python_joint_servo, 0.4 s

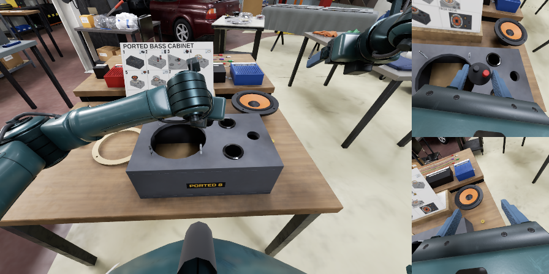R joints 111 70 -92 114 -121 70 57, 552 -345 378, 82 -12 -56, -15 -99 -1, 90. L joints 77 17 -72 112 -143 94 70, 508 -18 259, 72 -16 -67, -21 -98 1, 51. Torso joints 380. Base. Head -2 43. Camera 113 -3 533, 73 -3 -68, -4 -100 0
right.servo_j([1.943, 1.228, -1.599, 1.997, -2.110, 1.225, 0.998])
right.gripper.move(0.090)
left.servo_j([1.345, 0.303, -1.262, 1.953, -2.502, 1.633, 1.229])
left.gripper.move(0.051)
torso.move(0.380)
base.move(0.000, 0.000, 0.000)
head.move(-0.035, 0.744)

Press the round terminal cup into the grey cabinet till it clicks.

right.servo_j([1.943, 1.229, -1.599, 1.997, -2.110, 1.225, 0.998])
left.gripper.move(0.041)
base.move(0.012, -0.049, 0.000)
